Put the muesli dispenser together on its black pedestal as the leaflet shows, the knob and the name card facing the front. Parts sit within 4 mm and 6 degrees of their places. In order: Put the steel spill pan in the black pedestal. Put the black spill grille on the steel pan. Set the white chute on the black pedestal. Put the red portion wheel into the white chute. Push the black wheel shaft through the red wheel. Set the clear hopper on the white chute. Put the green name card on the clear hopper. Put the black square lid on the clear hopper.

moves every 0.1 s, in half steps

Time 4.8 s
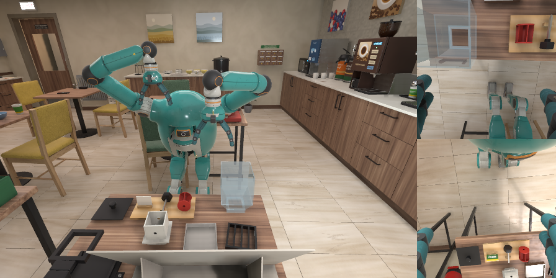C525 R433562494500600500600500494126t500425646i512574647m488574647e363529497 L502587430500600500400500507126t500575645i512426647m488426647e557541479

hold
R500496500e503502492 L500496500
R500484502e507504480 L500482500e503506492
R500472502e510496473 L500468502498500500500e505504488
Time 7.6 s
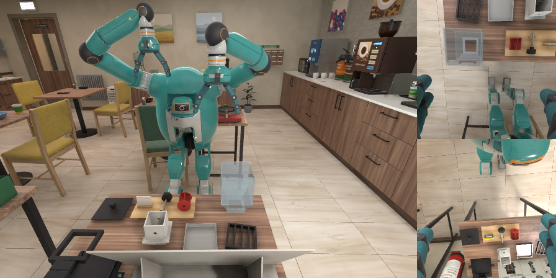C525 R437527483500600499600500495126t500425646i512574647m488574647e371505488 L506553419500600500400500506126t500575645i512426647m488426647e554518473

B551518505
B556520505
L500498500 B559521505
B559521505
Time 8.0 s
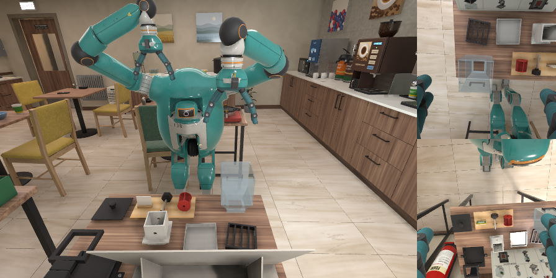C525 R446527456500600499600500496126t500425646i512574647m488574647e379505462 L516553394500600500400500505126t500575645i512426647m488426647e562518450

B556520506
B552519505
B545517504
B536513503
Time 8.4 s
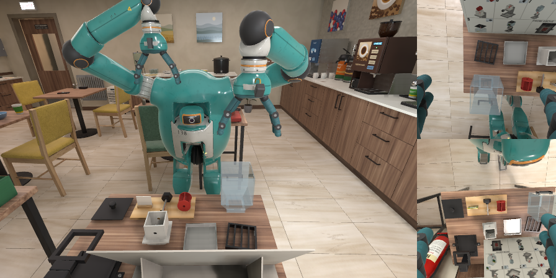C525 R454528433500600500600500498126t500425646i512574647m488574647e388505436 L525553371499600500400499503126t500575645i512426647m488426647e571518428

B526509503
B515505502
hold
hold
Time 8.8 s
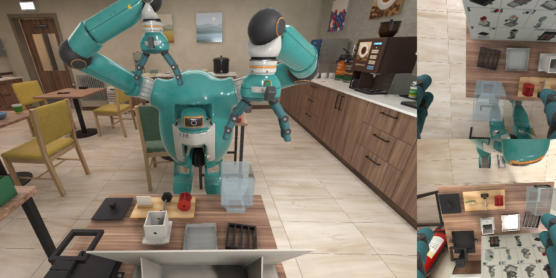C525 R456527427500600500600500498126t500425646i512574647m488574647e391505428 L528553366499600500400499503126t500575645i512426647m488426647e574518420

hold
hold
hold
hold
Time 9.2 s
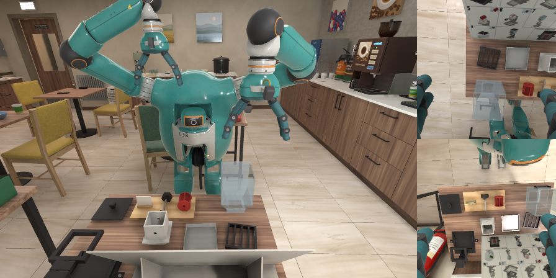C525 R456528428500600500600500498126t500425646i512574647m488574647e391505429 L527553367499600500400499503126t500575645i512426647m488426647e574518421

hold
hold
hold
hold
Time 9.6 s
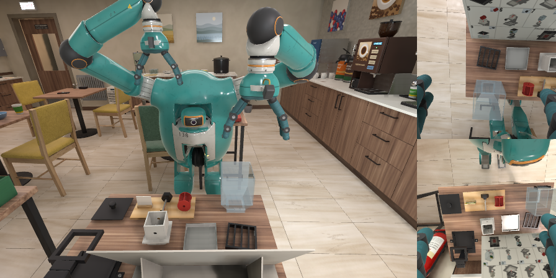C525 R456527428500600499600500498126t500425646i512574647m488574647e391505429 L527553367499600500400499503126t500575645i512426647m488426647e574518421

R509528487498500500500t500504500i500497500m500497500e494500504 L521500517500496500500e525488518
R518558475t500508503i500494502m500494502e490496507 L544500535500490500500e551474541
R524574470496500500500t500503500i500497500m500497500e493492509 L565498550500484500500e568474558
R526582466496500500500t500507502i500494502m500494502e500502500 L578500561500482500500e578490563
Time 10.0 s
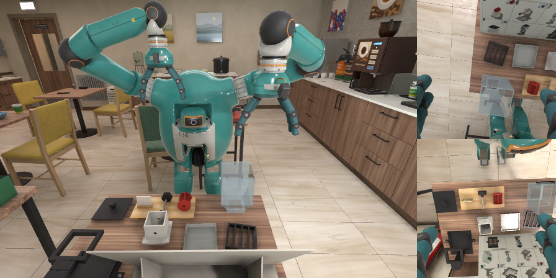C525 R460540422500600497600500498122t500430647i512569648m488569648e389504429 L538553375500600500400500494126t500575645i512426647m488426647e583515428

R528584462496498500500t500518503i500486503m500486503e509518485 L583498565500480500500e579498569
R528584462496498500500t500501500i500499500m500499500 L583502565502480500500e571504569
R526584464494500500500t500509501i500493501m500493501 L583500565502482500500e565504574
R526584464494500500500t500489496i500508497m500508497 L583500565502482500500
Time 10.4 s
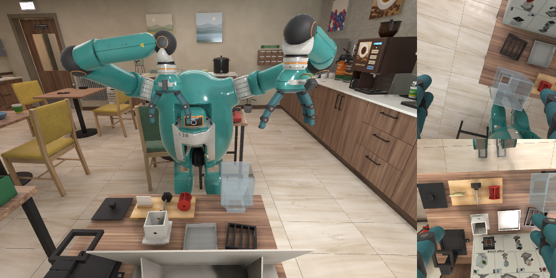C525 R466560414499600495600501499106t500439649i512562649m488562649e393510425 L557553390500600500402500479126t500575645i512426647m488426647e600515444

R528584464t500492497 L583500565500480500500
R528582464496500498500 L583498565500480500500
R526584464494500500500i500503499m500503499 L583500565502480500500
R524584464494498500500 L581500565502482500500
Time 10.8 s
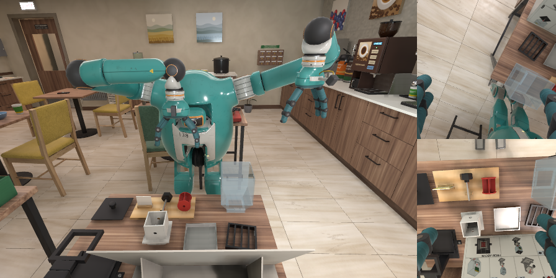C525 R472578406499600492600501499121t500430646i512569647m488569647e398520418 L575553404500600499407500464126t500575645i512426647m488426647e611517463

R524584464496498500500 L581500565502482500500
R526584464496500500500 L583500565502480500500
R526586464494500500500 L583500565500480500500
R524584464494498500500 L578500561500482500500
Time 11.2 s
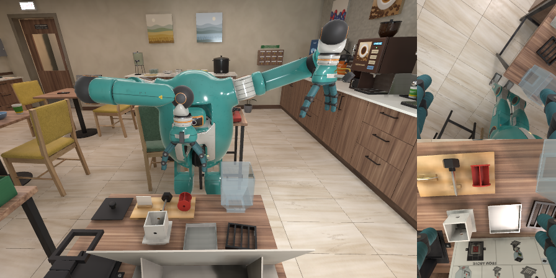C525 R478597398498599489600502500122t500430645i512569647m488569647e404531413 L594553418500600499413499451126t500575645i512426647m488426647e616520483

R524584464494498500500 L568500554502484500500
R526584464 L551500541502488498500
R526584464496500500500 L527500520500494498500
R526584464494500500500 L508500505
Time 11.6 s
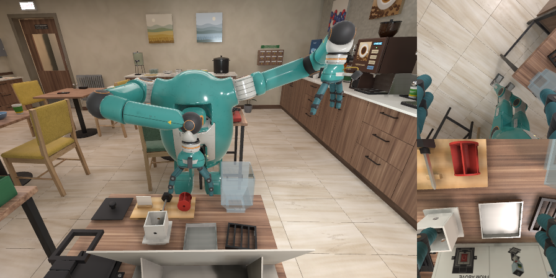C525 R484616390498599486600502501122t500430645i512569647m488569647e412543411 L603553426500600499417500445126t500575645i512426647m488426647e617522494

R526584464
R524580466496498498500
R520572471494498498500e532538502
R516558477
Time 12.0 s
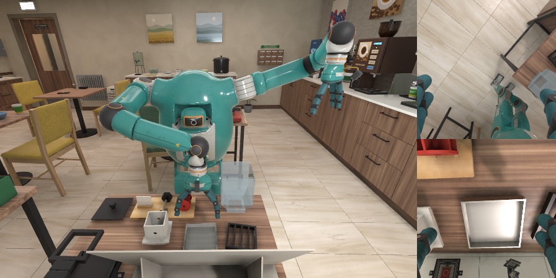C525 R489633383498599483600502501122t500430645i512569647m488569647e420554411 L603553426500600500417500445126t500575645i512426647m488426647e617522494

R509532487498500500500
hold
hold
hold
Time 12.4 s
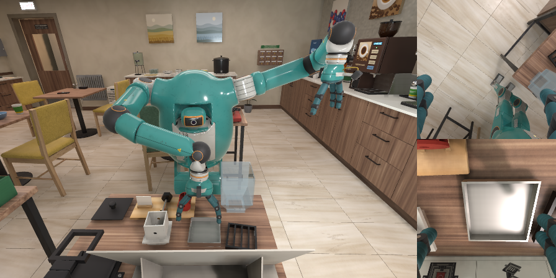C525 R490635382498599483600502501122t500430645i512569647m488569647e422556411 L603553426500600500417500445126t500575645i512426647m488426647e617521494

hold
R513510521500502498500
R525520540500504498500
R523532539500504500500
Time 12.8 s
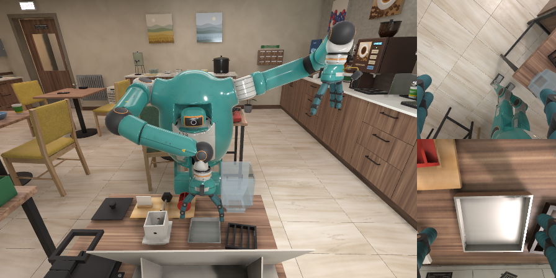C525 R493638387499599483600501499122t500430645i512569647m488569647e423558411 L603553426500600500417500445126t500575645i512426647m488426647e617521494

R514540523498504500500
R505544510
R500542504
R500526500
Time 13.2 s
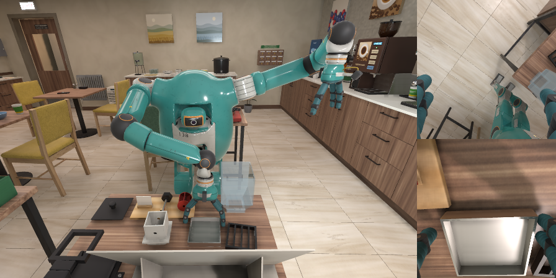C525 R494648390498598483600501498122t500430645i512569647m488569647e426564412 L603553425500600500417500445126t500575645i512426647m488426647e617521494

hold
hold
Rt500505500i500497500m500497500
Rt500511500i500489500m500489500
Rt500509502i500494501m500494501
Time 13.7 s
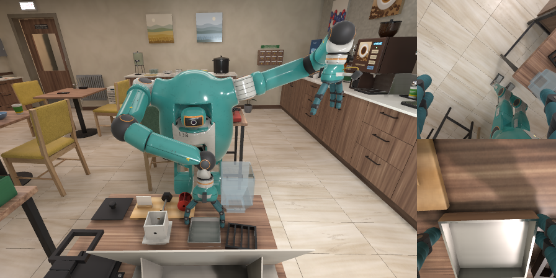C525 R494648389498598482600501498109t500437646i512563647m488563647e426565412 L603553426500600500417500445126t500575645i512426647m488426647e617521494

Rt500501500i500499500m500499500
Rt500501501i500498500m500497500
Rt500515502i500486501m500486501
Rt500529502i500475502m500476502
Rt500534500i500474501m500474501
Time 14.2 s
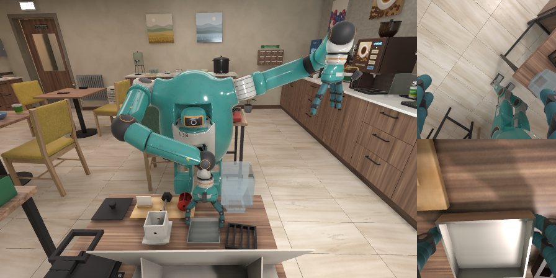C525 R494648389498598482600501498104t500438647i512560647m488560647e426565412 L603553426500600500417500445126t500575645i512426647m488426647e617521494

Rt500535499i500473500m500472500
Ri500473500
hold
Rt500532500i500475501m500475501
Rt500529500i500477501m500477501
R500496500t500525501i500481501m500480501
R496474496t500523501i500482501m500482501
R489448491t500522501i500483501m500483501
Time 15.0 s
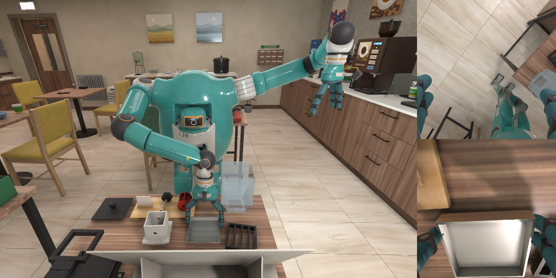C525 R494646389498598482600501498104t500438646i512560647m488560647e425563412 L603553425500600500417500445126t500575645i512426647m488426647e617521494

R479430485t500521501i500484501m500484501e471450492
R467422482t500520501e463444492
R458414479502502500500i500485501e454444495
R451416483t500519501m500485501e446448500
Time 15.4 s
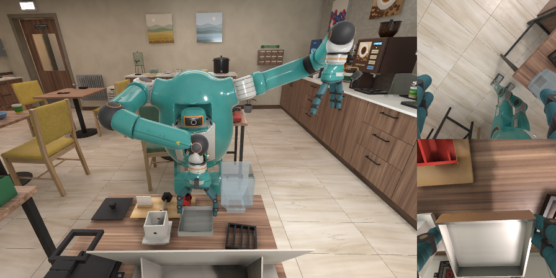C525 R487629385499598483600501497104t500438646i512560647m488560647e417552411 L603553426500600500417500445126t500575645i512426647m488426647e617521494

R437424490e434450506
R424434499
R412452508
R405472514t500518502i500486502
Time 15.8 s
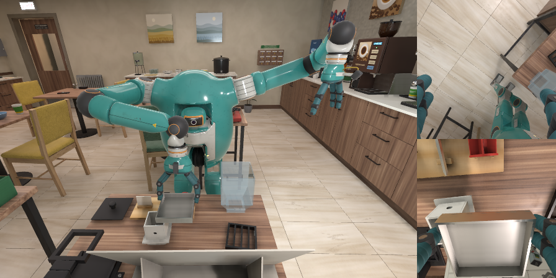C525 R471614385499598482600501497105t500438646i512560647m488560647e400542413 L603553426500600500417500445126t500575645i512426647m488426647e617521494

R399486517m500486502
R399496517
R399508515e415490544
R400518511t500519501m500485501e421492547
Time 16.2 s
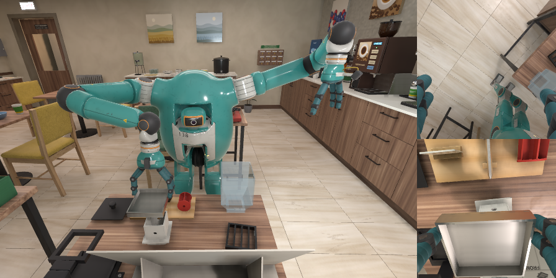C525 R448613388499598482600501497105t500438646i512560647m488560647e380540422 L603553426500600500417500445126t500575645i512426647m488426647e617522494

R402526501t500521501i500484501m500484501e429502549
R403530492500502502500e439506548
R409542482e453512541
R416548470e466516532
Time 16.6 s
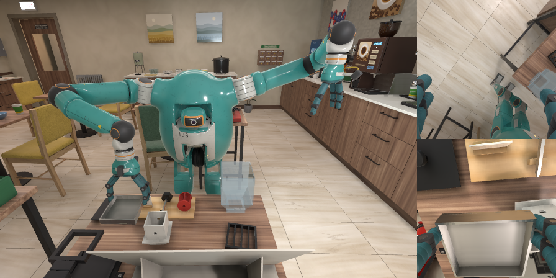C525 R427620387498598483600501497104t500438646i512560647m488560647e366541433 L603553426500600500417500445126t500575645i512426647m488426647e617521494

R429554455e481522515
R440558444t500519502i500485502m500485501e498528500
R457560433
R471552424
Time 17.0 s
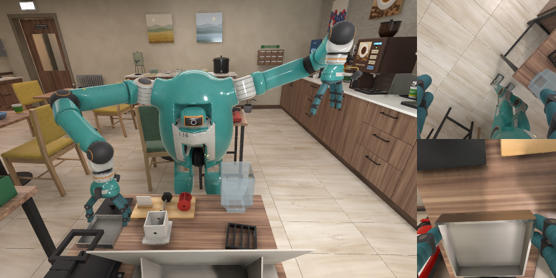C525 R414633374498598483600501496105t500438646i512560647m488560647e366547433 L603553426500600499417500445126t500575645i512426647m488426647e617521494

R485550433
R494538442
R500520466
R501506488
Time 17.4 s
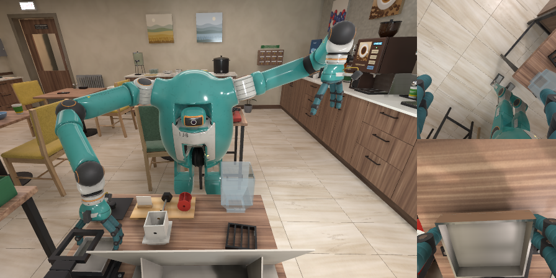C525 R412641362498599483600502496105t500438646i512560647m488560647e372555428 L603553425500600500417500445126t500575645i512426647m488426647e617521494

hold
hold
hold
hold
